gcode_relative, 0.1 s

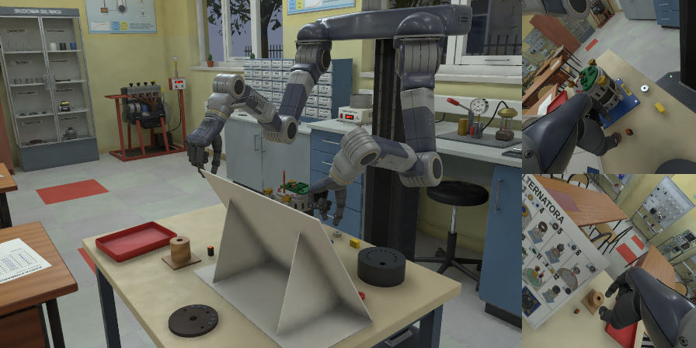R 628 -7 1058, -1 0 -100, 96 28 -1, 10, tips 16 29 124, 16 63 124, 6 44 74, -10 40 65, -21 39 59. L 404 212 939, 0 0 -100, 6 100 0, 14, tips 15 -26 124, 15 -67 125, 6 -44 75, -10 -40 66, -21 -39 60. Base. Camera 1138 953 1360, -55 -79 -28, -81 58 -3

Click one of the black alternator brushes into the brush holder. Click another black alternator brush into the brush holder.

T1 G91 G1 X1.8 Y-0.4 Z-23.7 A0.0 B-0.2 C-0.3 S14.5
T2 G91 G1 X0.0 Y-1.6 Z-9.4 A-0.1 B-0.2 C-1.5 S14.2
